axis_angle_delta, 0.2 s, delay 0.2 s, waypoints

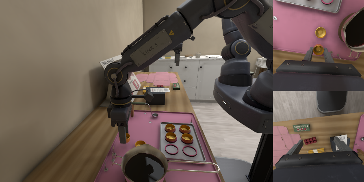R 380 -233 216, 0 0 -100, 0 100 0, 110. L 588 330 54, 0 0 -100, -10 99 0, 36. Base. Camera 455 705 361, 20 -92 -35, -98 -20 -5

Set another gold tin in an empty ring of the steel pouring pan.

right position: 0.0 -0.1 0.0; rotation: 0.15 -0.99 0.06 0.1
left position: -9.2 0.2 2.0; rotation: 0.01 -0.31 -0.95 0.4; gripper: 3.4
base: 0.0 0.0 0.0
